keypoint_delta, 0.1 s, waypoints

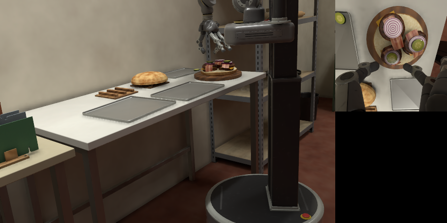R 220 246 2054, 0 100 1, 70 1 -71, 62, tips 0 -43 170, 30 125 157, 0 42 173, -30 125 157. Base. Camera 1252, -2 28 96, 100 8 0

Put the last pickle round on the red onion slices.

R497497512498500503504499495t500497504i500500500m500503504r500500500
